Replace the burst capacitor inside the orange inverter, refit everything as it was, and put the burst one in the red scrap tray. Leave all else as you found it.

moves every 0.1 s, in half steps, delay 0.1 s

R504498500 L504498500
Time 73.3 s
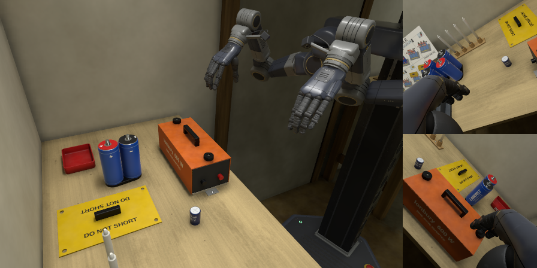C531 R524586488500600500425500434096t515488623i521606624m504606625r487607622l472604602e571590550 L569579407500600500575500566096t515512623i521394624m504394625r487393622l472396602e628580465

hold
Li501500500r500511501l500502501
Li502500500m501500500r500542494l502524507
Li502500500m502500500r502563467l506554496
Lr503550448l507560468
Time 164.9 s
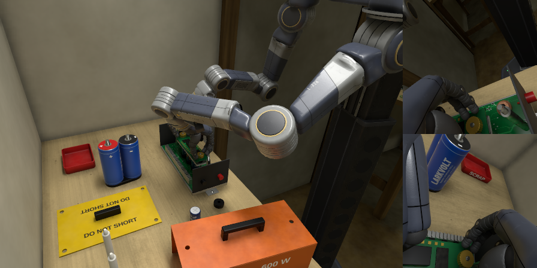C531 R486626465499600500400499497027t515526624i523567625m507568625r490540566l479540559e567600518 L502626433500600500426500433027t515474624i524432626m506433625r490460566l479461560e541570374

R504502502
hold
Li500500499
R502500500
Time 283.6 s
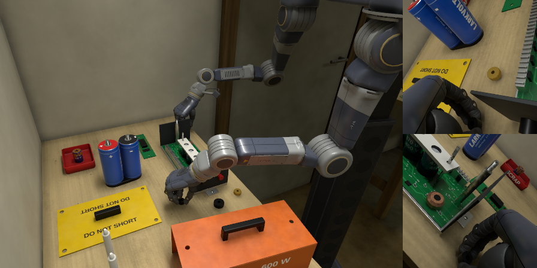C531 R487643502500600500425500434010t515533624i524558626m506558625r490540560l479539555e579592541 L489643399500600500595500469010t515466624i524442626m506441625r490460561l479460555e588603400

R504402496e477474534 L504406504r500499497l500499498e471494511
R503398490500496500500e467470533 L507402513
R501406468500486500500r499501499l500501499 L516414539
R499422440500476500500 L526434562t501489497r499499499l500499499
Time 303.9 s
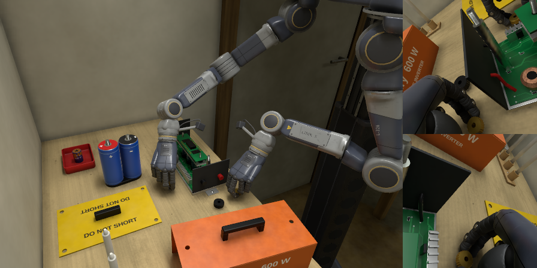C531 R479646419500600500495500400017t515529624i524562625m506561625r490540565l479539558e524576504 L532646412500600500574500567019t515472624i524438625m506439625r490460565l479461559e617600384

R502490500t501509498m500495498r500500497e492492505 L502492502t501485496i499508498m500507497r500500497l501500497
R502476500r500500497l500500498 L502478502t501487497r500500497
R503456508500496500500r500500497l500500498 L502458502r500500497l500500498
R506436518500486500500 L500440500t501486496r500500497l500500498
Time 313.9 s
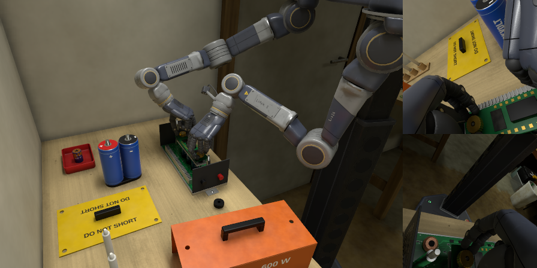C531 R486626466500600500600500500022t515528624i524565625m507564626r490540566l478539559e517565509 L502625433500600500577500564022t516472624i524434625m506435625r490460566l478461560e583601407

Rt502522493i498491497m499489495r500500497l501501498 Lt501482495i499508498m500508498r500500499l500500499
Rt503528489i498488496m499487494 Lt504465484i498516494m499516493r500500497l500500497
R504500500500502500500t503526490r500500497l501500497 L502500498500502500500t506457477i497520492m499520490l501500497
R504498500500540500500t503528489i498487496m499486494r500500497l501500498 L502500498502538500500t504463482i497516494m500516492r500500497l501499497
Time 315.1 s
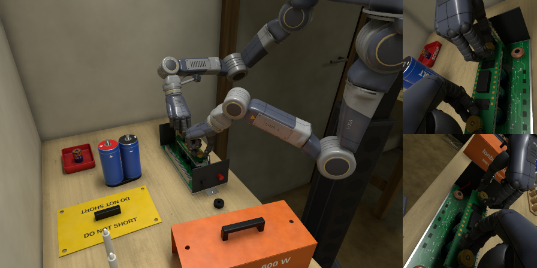C531 R486626466500600501520501402018t514530624i524563625m506564625r490541557l478540552e545588529 L502625433501600500578499438018t516470624i524437625m506437625r491459557l479459552e588603399

R502500500500612502500t501504499m500497499 L502500500500614500500t500489497i499505499m500505498
R502500498500616500500 L502500500502616500500
R502500498498614500500 L502500500502614500500t501487497m500506498
R502500500500612502500t501506499i499498499m500496499r500500501l501500501 L502500500500612502500
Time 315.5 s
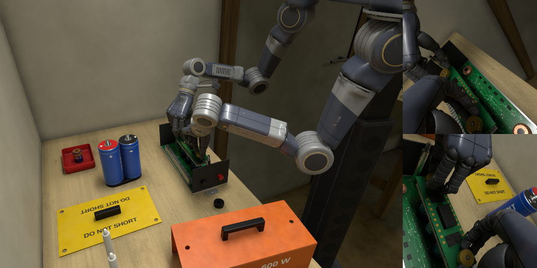C531 R486626465500600500439500421019t514529624i524563625m507564625r490542558l478541552e567600519 L502626433501600500504500400018t515470624i524437625m506438625r490457556l478458551e568597399

R502500500500606500500 L502500500500608500500t501488497
R502500500500600500500 L502500500500602500500t500490497i499504499m500504499
R502500500502580502500t501506498r500500499l500500499 L502500500502578500500t500492498i500503499m500503499
R502498500502540502500 L502500500502538500500t500494498i500502499
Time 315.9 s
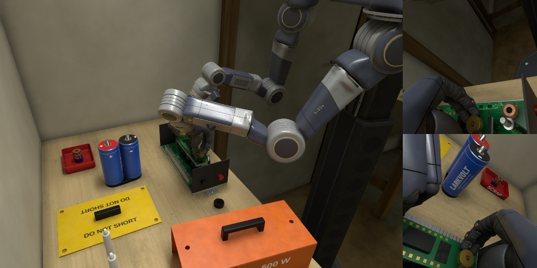C531 R486626465500600499402500479019t514529624i523563625m507564626r490542559l479541553e573602511 L502625433500600500438500422018t516470624i523437625m506437625r490457556l478458551e554589399

L504500500500510500500t499496499i500501499m500502499r500500501l500500501
Rt501509498i500496499m499495498 Lt499497499r500501502l501501502
Rt501514496i499494498m499493497r499500499 Lt500494499i499502500m500503499r500501502
R502498500500500500500t501515496m499492497r499501499 Lt500490497i499504499m500504498
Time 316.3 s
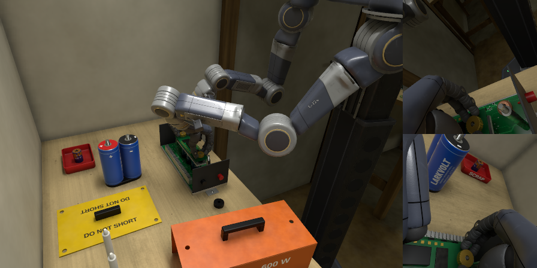C531 R486626465499600500400499497019t515529624i524563625m506563626r490542558l478541552e572602510 L502625433501600500425501434019t515471624i524437625m506437625r490458557l478459552e551586399

Rt501511497i499495499m500494498r500501499 Lr500499499l500500499
R502498502500498500500t501504499i500498500m500498499r501500500 L502500500500496500500t500497499i500501499m500501499r500500499l500500499
R502498502500490500500t500499500i500501500m500501500 L502500500500488500500t500501500i500499500m500499500
R502500500502458500500t500498500i500502500m500503500e503498512 L502500500500458500500t500503500i500497500m500498500
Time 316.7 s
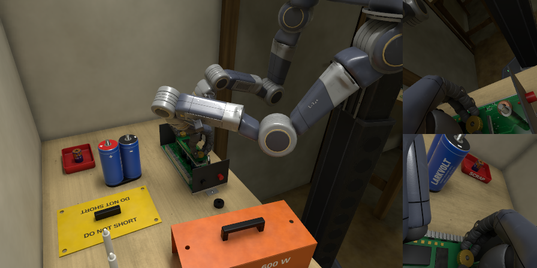C531 R486626465499600500400499495019t515529624i524563625m506563625r490543557l478541552e572602510 L502626433501600500427501432019t515471624i524437625m506437624r490458557l478459552e551587399

R502500500502424500500t499497500i500503500m500503500 L504500500500424500500t500503500m500498500l500500501
R502500500500402498500 L504498500500404502500
R504500500500390498500t500499500 L502498500498392500500
R502498502500386500500m500502500r499499502l500499502 L500500500498386500500m500498500r500501504l500500502
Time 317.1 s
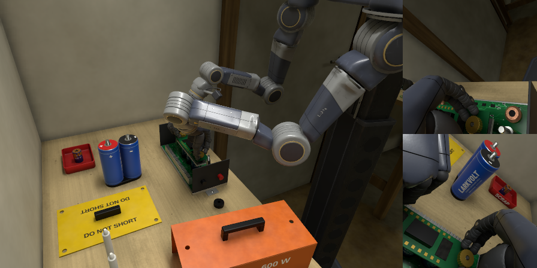C531 R486626465500600501420501440025t514526624i524566625m506566625r491542557l478541552e568600518 L502626433500600500478500402025t515474624i524434625m506435624r490458557l478459553e567596399

R502498502498384500500i500501500r500497504l501497503 L502500502500386500500i500499501m500498501
R502498500498386498500r500498506l500498505 L502498500500388500500l501502503
R502498498500388498500 L502498500500388500500i500499500r500500502l501502503
R502498498500392500500r499501503l500500503 L502498500500392500500r500500502l501501504
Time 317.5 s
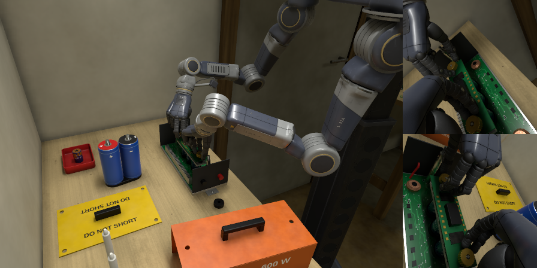C531 R486626466500600501494501400026t515526624i524567625m506568625r491540562l479539556e546589528 L502626433501600500560499420026t515474624i524433626m506433625r490459561l478461556e587603399

R502498498500398500500r500500502e400434487 L502500500500400500500r500500502
R502498498500402500500r500500502l501500502 L502500500500404500500r500500502
R502498500500402500500r500500502 L502500500498402500500r500500502l500500501
R502498500500400500500 L502498502498400500500r500500502
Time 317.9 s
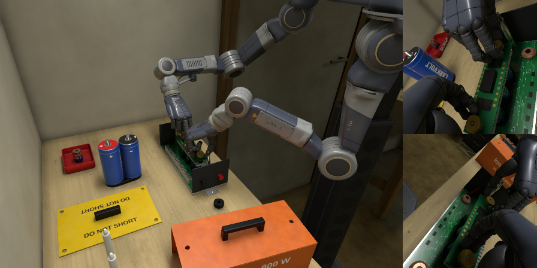C531 R486626466499600501559501419026t515526624i524567625m506568626r490540565l479539558e531578525 L502626433501600500597499475026t515474624i524433625m506433625r490459564l479461559e593604399

R502498500500396500500 L502498500500394500500
R502498498500392500500e447444427 L502500498498390500500
R502498498502422500500 L502498500498420500500
R502498500502468500500 L502496500498464500500
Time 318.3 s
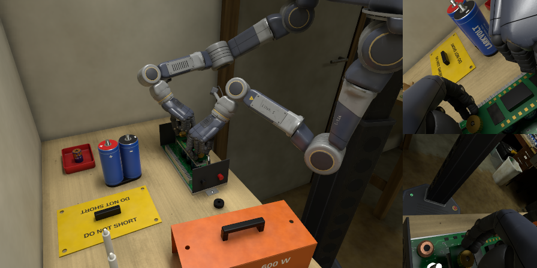C531 R486626465500600500600500493026t515526624i524567625m506568626r490540566l479539559e517565509 L502626433500600500582500557026t515474624i524433625m506433625r490459566l479461559e583601406

R504500500500494500500
L504500500500500500500
hold
R502498500500500500500t500501500i500499500m500498500 Li500501500m500502500
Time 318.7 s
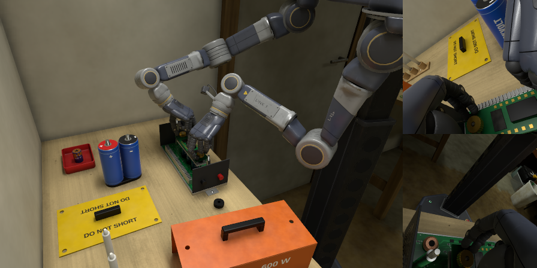C531 R486626466500600500600500500026t515526624i524567625m506568626r490540566l479539559e516565509 L502625433500600500577500564026t515474624i524433625m506433625r490459566l479461559e582601406

Rt501502500m500498499 Lt500496500i500504500m500504500
Rt502519495i499491498m500491497r500500498l500501499
Rt500503500i500497500m500497500r500500501l500501500 Lt500498500i500501500m500501499
Rt502517495i499493498m500493498r500500499l500500499 Lt501487496i499505498m500506497r500500499l500500499
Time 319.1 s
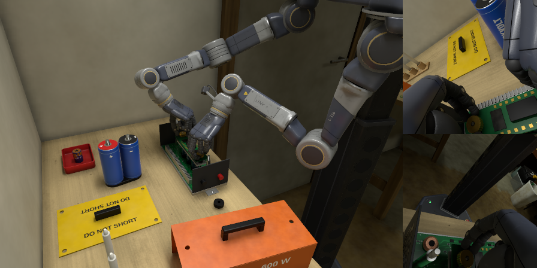C531 R486626466500600500600500500020t515529624i524564625m506564624r490540566l479539559e516565509 L502626433500600500577500564021t515472624i524436625m506436625r490459566l479461559e583601406

Rt504532486i498485495m499486494r500500497l500500498 Lt503475491i498511496m500512495r500500497l501500497
R504500500500502500500t505539481i497482493m499483491r500500497 L502498500500502500500t504466485i498516494m499516493
R504500500500536500500t505534484i498485494m500486493r500500497l501501497 L502498498500536500500t504466485i498516494m499516493r500500497l501499497
R504498500500582500500t504531487i498485495m500486494r500500497 L502500498502582500500t503467485i498517494r500500497l501500497
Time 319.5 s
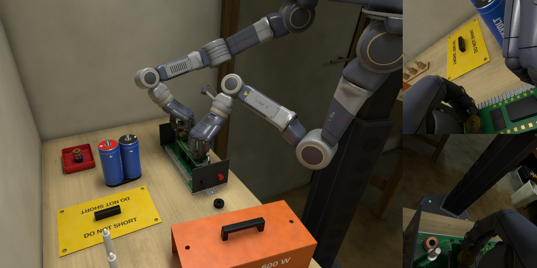C531 R486626466500600500600500499016t515531623i524562625m505562624r490540563l479539557e516565509 L502626433500600500577500564017t516469623i523437624m506438624r490459563l479461557e583601406

R504498500500604502500t503527490i498488496m500488496l501501498e544546568 L502500498502604500500t503469487i498515495m501513494l500500498
R504498500498604500500t502522492i498491497m500491496r500500497l500500498 L502500500500602502500t502474489i498512496m501511495r500500497l500500498
R504500500498600500500t502515496i498494499m501494498l500500498 L502500500500598502500t501480493i498509497m500508497l500500498
R504500500500598500500t501510497i499497499m501496498r500501497l500500498 L502500500500598500500t500486495i498506498m500506498r500499497l500499498
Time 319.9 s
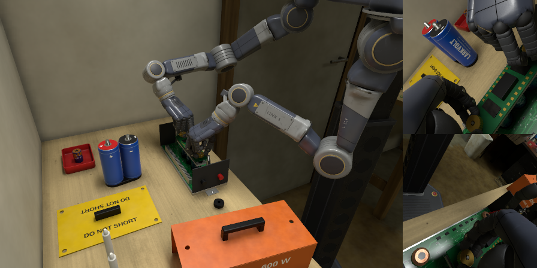C531 R486626466500600500571500430016t515531624i524562625m506563624r490540560l479540554e529577524 L502626433501600500600499492016t516469623i524437625m506438624r490460559l479461554e593603398

R502500500500600500500t501507498i499498499m500497499l500501498e584558537 L502500500500600502500t500491498i499504499m500504499l500499498
R502500500498604500500t501505499i499499500m500498500 L502500500502604502500t499493498i499503499m500503499e453494494
R502500500498610502500t502506498i499498499m500497499r499502499 L502500502502608500500t500491498i499505499m500504499r499499499l500499499
R502500498500614502500t502512497i499494499m500494498r499501500 L502500500500612500500t500488496m500505498
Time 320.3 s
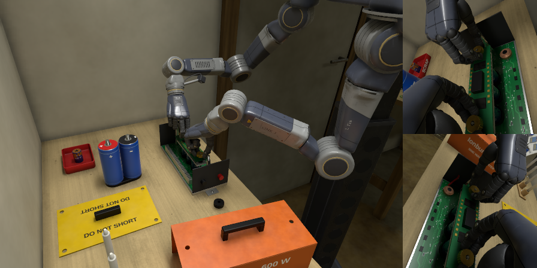C531 R486626466500600500512500401018t515530624i524563625m506564625r490541557l479541552e544587529 L502626433501600500573499432018t515470624i524437625m506438625r490459557l479460552e588603398

R502500498500616500500t502515496i499492498m500492497 L502500500500616500500t501485495i499507498m500507497r500499499l500499499
R502498498500614500500t502519494i499491497m499491496r500501499 L502500500502616500500r500499499
R502498498500612502500t502517495i499492498m499492497 L502500500502614500500t501482494i499508497m500508497
R502498498500608502500t502515496i499494498m500493498 L504500500502608500500t501480494i499509497
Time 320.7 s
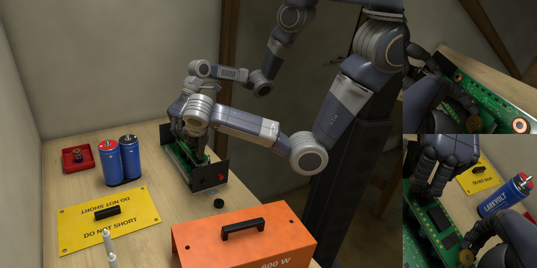C531 R486626466501600500432501426017t515531624i524562625m506563624r490542557l478541552e566599520 L502626433501600500495500400017t515470623i524437625m506438624r490458556l478458551e568597396

R502498500500602502500t502514496m500494498 L504500500500600500500m500509496
R502498500500582502500t502512496i499495498m500495498l500501499 L502500500500582500500
R500498500500544502500t501510497i499496499m500496498 L504500500500544500500t502482494i498508498m500508497
Rt501509498i499497499 L504498500t502484495i498507498m500507497
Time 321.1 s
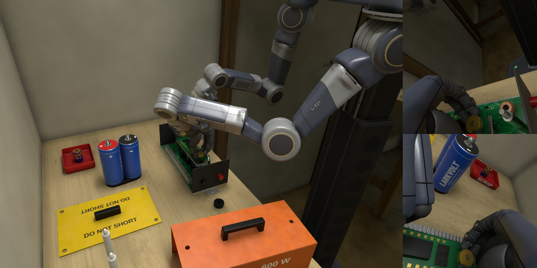C531 R486626465500600499400500495017t515530624i524562625m506563625r490543556l478542551e572602511 L502626433501600500426501432017t515469624i524438625m506438624r490457556l478458551e550586396

Rt502511497i499497499 Lt501486496m500507498
Rt502513497i499496499 Lt501487496i499506498m500506498
Rt501508498i499498499m500498499 Lt501492498i500503499m500504499
R502498500502494500500t500501500i500499500m500499500 L502500500500494500500t500498500i500501500m500501500
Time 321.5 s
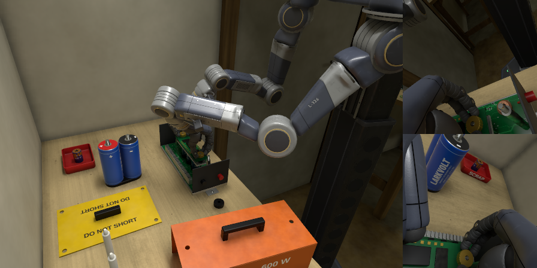C531 R486626466499600500400499497018t515530624i524562625m506563624r490543556l478542551e572602511 L502626433501600500425500434017t514470624i523438625m506438625r490457556l478458551e550586396

R502498500502476500500t500499500i500501500m500501500e497498510 L502500500500476500500t500501500i500499500m500499500
R502500500500440500500t500497500i500502500m500502500 L502500500500440502500t500502500i500497500m500497500
R502500500500410498500i500503500m500503500 L504500500500410502500
R504500500500396500500i500502500 L504500500500394500500
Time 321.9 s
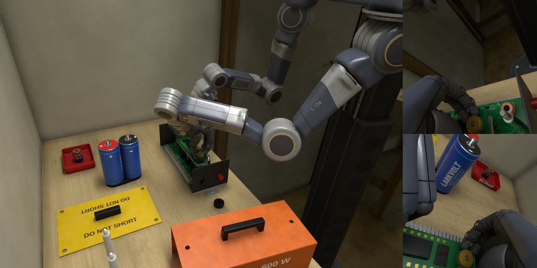C531 R486626465500600500406500466022t516527624i524564625m506564625r490543556l478542551e572602514 L502626433500600500449500414022t514472624i524435625m506436625r490457556l478458551e559592395

R502500500500388500500r500499501l500499501e434470570 L502500500500388500500
R502500500500384500500i500501500m500501500r500500503l501497503 L500500500500384500500
R502498502500384500500m500501500r500499504l500499504 L500498500500384500500t501501500i500499500m500498500r500502503l500501501
R502498500500386498500i500501500r500497504l501498504 L502498500500388500500r500503503l501503503
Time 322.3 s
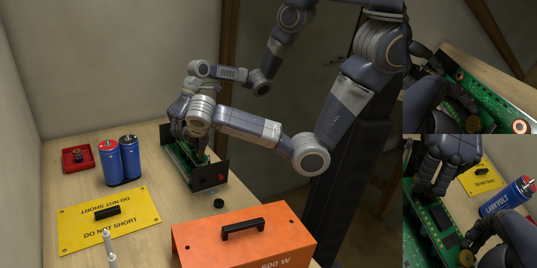C531 R486626466499600501463501407025t516526624i524566625m506566625r490542558l478540553e555593528 L502626433501600500532500405024t514473624i524434625m506435625r490457556l478458551e580601397

R502498500500388498500r500498505l501499505 L504498500500392500500r500501506l501502505
R502496498498394498500r500499505 L504500500500396500500r500500504
R502496498498402500500 L502500500498402500500i500499500m501499500r500500503l500499504
R502498498500404500500r500500502l500500502 L502498500498404500500r500500502l500500503
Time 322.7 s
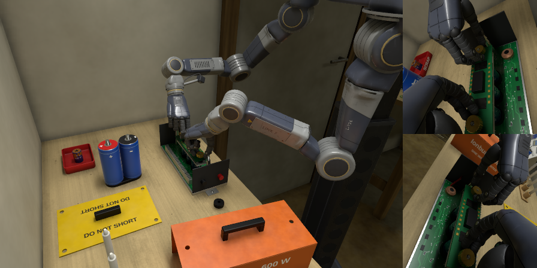C531 R486626466500600500534500406025t516526624i524567625m506567625r490540564l479539558e538583529 L502626433501600500587499450026t515473624i524433625m506433625r490459561l479461555e592603397

R502500498502402500500 L502498502500402500500r500500502l500500503
R502498498500398500500r500500501e430438436 L500500502500398500500r500500502
R502498500500392500500 L500500500498390500500r500500502
R500498500500402500500 L502498500498400500500r500500502
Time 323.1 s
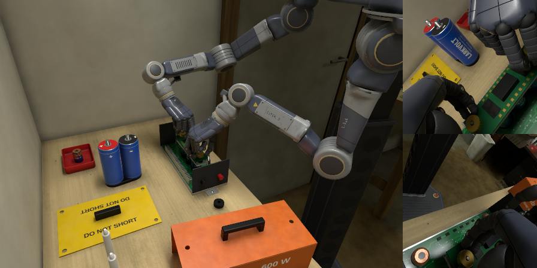C531 R486626466500600500594500465026t516526624i524567625m506567625r490540566l479539560e518567514 L502626433501600501595499532027t515474624i524432625m507432625r490460564l478461559e586602401

R502498500500444500500 L502496500498442500500l501500501
hold
L504498500500498500500
R504498500500500500500
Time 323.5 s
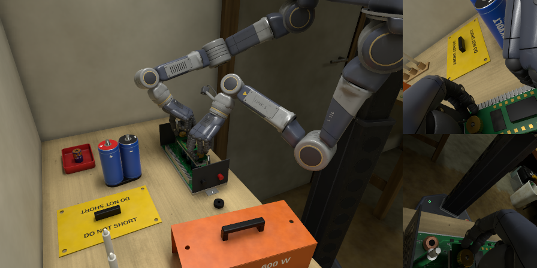C531 R486626466500600500600500500026t516526624i524567625m506567625r490540566l479539560e516564509 L502626433500600500577500564027t515474624i524432625m507432625r490460566l479461560e581601404

L502500498
hold
hold
R502500500 L502500500
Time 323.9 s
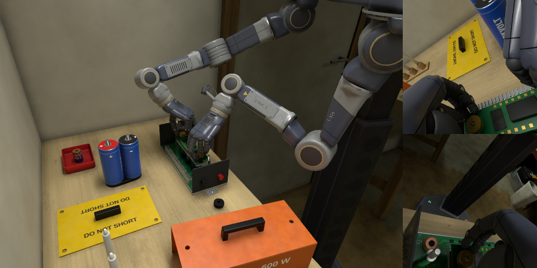C531 R486626466500600500600500500026t516526624i524567625m506567625r490540566l479539560e516564509 L502626433500600500577500564027t515474624i524432625m507432625r490460566l479461560e581601404

R502498500
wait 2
Rt499501500i500499500m500499500 Lt500499500m500501500
Rt500503500 Lt500496500i500503500m500504500
Rt501519495i499492498m500492498r500500498l500500498
Rt500503500i500497500m500497500r500500501l501500500 Li500503500
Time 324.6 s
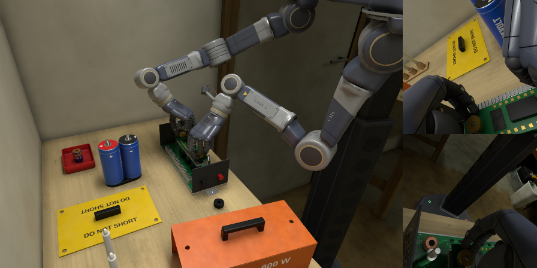C531 R486626466500600500600500500022t515528624i524566625m506566625r490540566l479539560e516564509 L502626433500600500577500564023t515472624i524434625m507435625r490460566l479461560e581601404

Rt502519494i499492498m500492497r500500499l500500499 Lt501494499m499502499l500500499
Rt504532486i498485495m499486494r500500497l501501498 Lt502479493i499507498m499509496r500500497l500500498
R504498500500502502500t505535483i497485494m499485492r500500497l501500497 Lt504467486i498514495m499515493l500500497
R504498500500536502500t504532486i498486495m499486494r500500497l501501497 L500500498500534500500i498513495m500513494r500500497
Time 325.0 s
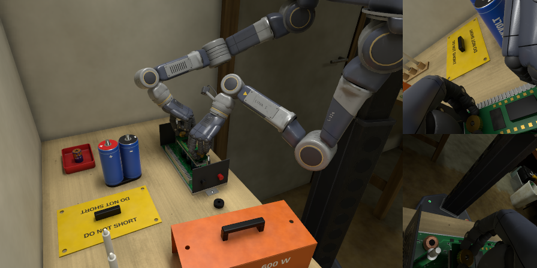C531 R485626466500600500600500499016t515532624i524563625m506563624r490540563l479539557e516564509 L502626434501600500577499564017t516469624i524437624m506438624r490460564l479461558e581601404

R506498499500582500500t503528489i498487496m500488495r500500497e527530552 L500498498500582500500t503471488i498513496m500513495r500500497l501500498
R506498499500604500500t503524491i498489497m500489496l500500498 L502498498500604502500t502473490i498511497m500511496r500500497l501499498
R504500500498602500500t502520493i498492498m500492497r500500497l500500498 L502498500502604502500t502476491i498510497m499510496r500500497l501499498
R504500498498600500500t502514496i499496499m500495499l500500498e566554560 L500498500502600502500t501481494i499507498m499508497r500500497l500500498
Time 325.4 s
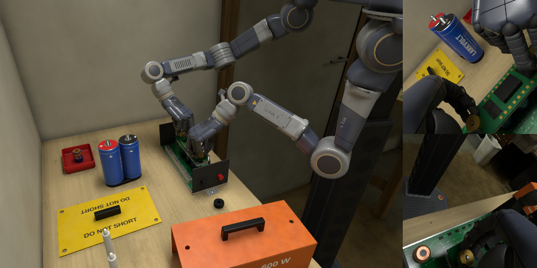C531 R486626466499600500577501437016t515531624i523563625m506563624r490540560l479540554e525573522 L502626433501600500600499500017t515468624i524437625m506438624r490460560l479460555e592603398

R504500498500600500500t501509497i500497499m500497499r500501497l500501498 L500500500500598502500t500487496i499505498m500505498l500500498
R504500498498598500500t501507498i500498499m500498499l500501498 L500498500500598502500t500491497i500502499m501503499r500499497l500500498
R502500498498602500500t501505499i500499500m500498500 L502500500500602500500t499493499i500501500m501502500l500499498
R502500498500610500500t502508498i499498499m500497499r499502500 L502500500502608500500t500492498i500502500
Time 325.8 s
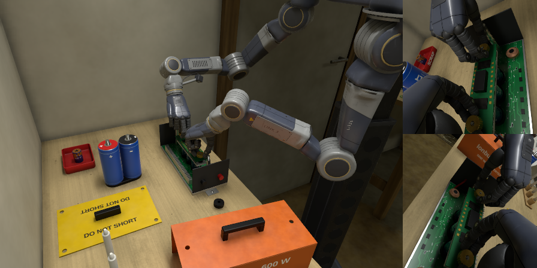C531 R486626466500600501513501401019t514530624i524563625m506564625r490541557l478541552e543586530 L502626433501600499573499432019t515470624i524436625m506437625r490459557l479460552e588603397

R502500498500614500500t503515496i499495499m500494498 L502500500502614500500t500487496i499505499m500505498r499499499l500499499
R502500498498616502500t503518495i499493498m500492497r500501500l500501500 L502500502500618500500t500488496i499504499
R502498498500618502500t503519494i499492498r500501499 L502500502500618500500t500491497i499503499m500504498r499498499
R502498498500618502500t502517495 L502500502502618500500t500490497e398452499
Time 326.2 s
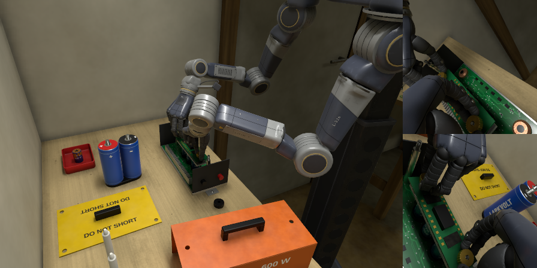C531 R486626466501600500432501427017t515531624i524563625m506563625r490543557l478542552e566599521 L502626433500600500495500400018t515470624i524437625m506437625r490458556l478459551e568597395

R502498498500610502500t502515495i499494498m499494497l500500499 L502498500502612500500t500487497i499504499m500504499
R502498498500602502500t502513496i499495498m499495498r500500499 L504498502500602500500t501483495i499506498m500507498
R500498500500580502500t502512497i499496499e487500489 L504498500500580500500t501482494i499507497
R500496500500542502500 L504498500500540500500t500484495i499506498
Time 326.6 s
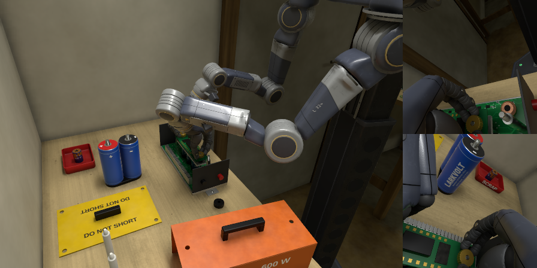C531 R486626465500600500400500491017t515531624i524563625m506563624r490543556l478542551e571602512 L502626433500600501429501430017t515469624i523437625m507437625r490457556l478458551e551587396

Rt502514496i499495499 Lt500486496i499505499m499506498
Rt502514496 Lt500487496
Rt501512497i499496499m501497499
R500498500500498502500t501507498i499498499m500498499 L502500502500498500500t500493498i500503499m500503499
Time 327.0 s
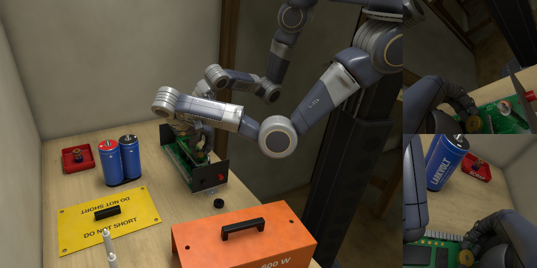C531 R486626465500600500400500497018t515530624i524563625m506563625r490543556l478542551e570602512 L502626433500600500425500433018t514469624i523437625m506437625r490457556l478458551e550586396

R502498500500494502500t500501500i500499500m500499500 L502500502500494500500t500499500i500500499m501500500
R502498500502474500500t500499500i500501500m499501500 L504498502500474500500t500501500i500498500m501498500
R502500500502436500500t500498500i500503500m500503500 L502500500498436500500t500502500i500497500m500497500
R502500500500408500500t500498500 L502500500498408500500m500497500
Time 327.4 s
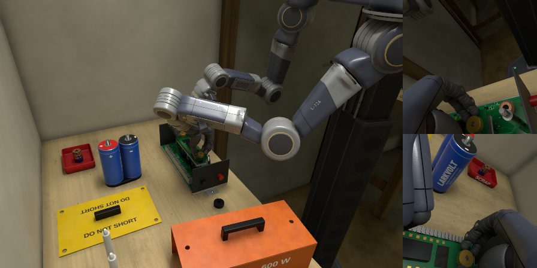C531 R486626465500600501402500481020t516528625i524564625m505564625r490543556l478542551e571602512 L502626433500600500436500423021t514472624i523436625m506436625r490457556l478458551e552587396

R502498500500394500500e459482558 L504500500500394500500i500498500
R502498502500388500500t500499500 L504498500500388500500i500501500
R502500504500384498500 L502498500500386500500
R502500502500384498500t500499500r500500503l500499503 L500500500500386500500t501501500i500501500m500499500
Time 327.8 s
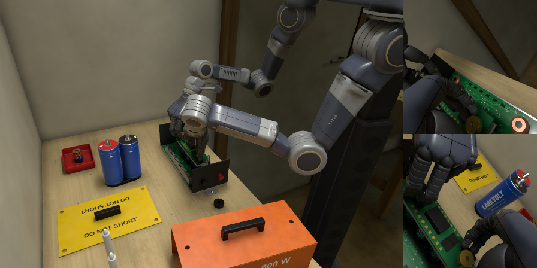C531 R486626466500600501455501411024t515527625i524566625m506566625r490543556l478542551e559595527 L502626433501600500523500403024t514473624i523435625m506433625r490457556l478458551e575600397

R500498500498388500500i500501500m500501500r500499504 L502500498500388500500
R502498498498390500500r500497505l501498506 L504498500500390500500
R502496498500396500500r500498505l501500504 L502498500498396500500r500501502l500501502
R502496498500400500500r500500504l500500503 L502500500498402502500i500499500r500502503
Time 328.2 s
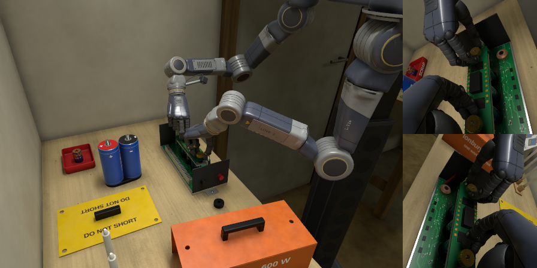C531 R486626466499600500536501407026t515526625i524567625m506567625r490540562l478540556e537582529 L502626433501600500588499452025t515474624i523435625m506433625r490457556l478459552e592603398

R502498498500404498500r500501503l500500502 L502500500500404502500r500502503
R502500500500404500500r500500502e425438447 L502498502500404500500r500502503l500500502
R502500500500402500500 L500500500500402500500i500499501r501502503
R502498500502396500500r500499501l501500501 L500500500500394500500r501501503
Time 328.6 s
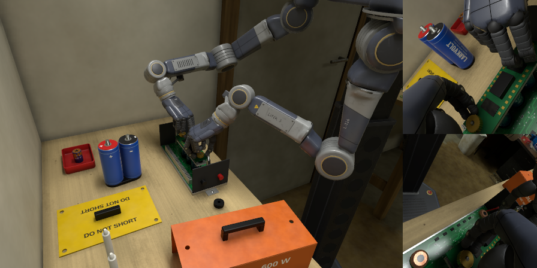C531 R486626466500600500590500455026t515526625i524567625m506567625r490541565l478540558e521569518 L502626433500600501597499523026t515474624i524433625m506433625r490460561l478459554e590603399

R502498498502402500500 L502498500498402500500r500500502l500500502
R502498498500444500500r500500501 L502496500498442500500r500500502l501502504
R502498500l500499501 Lr500500502l500500502
R504498502500498502500 Lr500500502l500500502
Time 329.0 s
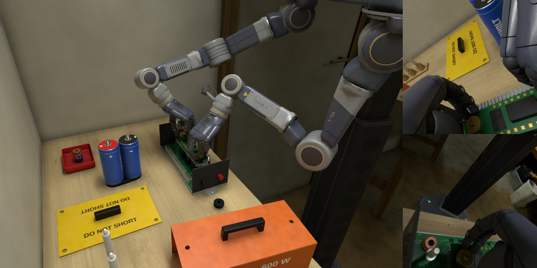C531 R486626465500600500600500499026t515526625i524567625m506567625r490540566l479539559e516564509 L502626433500600500577500564026t515473624i524433626m506433625r490461564l478461558e581601404

L504498500500500500500l501500502
R502500500 Lr500499502l501501502
hold
hold
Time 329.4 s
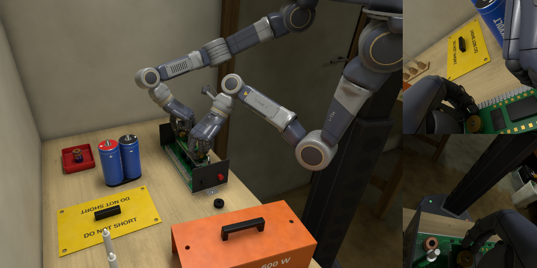C531 R486626466499600500600501500026t515526625i524567625m506567625r490540566l479539560e516564509 L502626433500600500577500564026t515473624i524433626m506433625r490460566l479461560e582601404

hold
Rt500502500i500499500m501499500 Lt500499500i500503500m500502500
Rt500504499 Lt501492499i500505499m500504499
Rt501520494i499491498m500492497r500500498l500501498 Lt500499500i500502500m500501500
Rt500503500i500497500m500497500r499500500l501500500 Lt500492498i500505499m500504499
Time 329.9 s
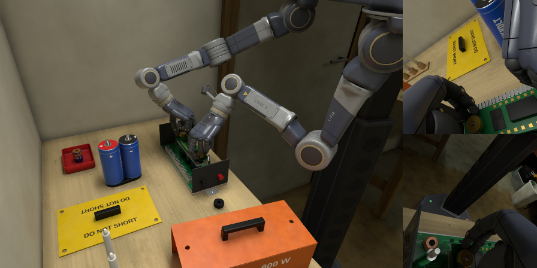C531 R486626466499600500600501500022t515529624i523566625m507566625r490540566l479539560e516564509 L502626433500600500577500564021t515471624i524436625m506435625r490460566l479461560e581601404

Rt501516495i499494498m499494498r500500499l501500499 Lt502481494i499510497m499509497r500500497l500500497
Rt504532486i498486495m499486494r500500497l500500498 Lt503470488i498515494m499514494l501500497
R504498500500502500500t506540479i497482492m499483491l501500497 L502500498500502500500t503473489i498513495m500511495r500500497
R506498499500536500500t505536482i498484494m500485493r500500497 L500500498500536500500t502476491i498513496m500510496r500500497l501499497
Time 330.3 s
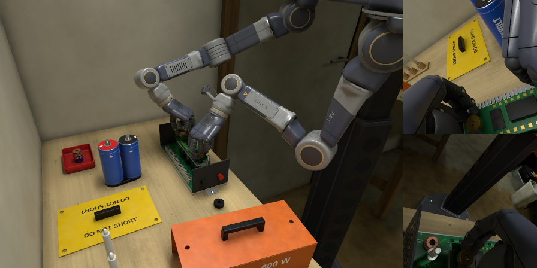C531 R485626466499600500600501500016t515532623i523563624m506563624r490540563l479539557e516564509 L502626434500600500577500564016t515469624i524438625m506438624r491460563l479461557e582601404

R506498499498582500500t504534484r500500497l501501498e527530556 L502500498500582500500t502481494i498510498m500507498
R506498499498604498500t504531486i498485495m500486494l500500498 L502500498500604500500t502482494i498509498m500506498r500500497l500500498
R506500499500604498500t503527489i498488497m499489496r500500497l500500498 L502500500500602500500t502484495i498508497m500505498r499500497l500500498
R506500499500600500500t503521493i499492498m499492497r500501497l500500498e566554560 L502500500502598500500t501489497i499506498m500503499l500500498
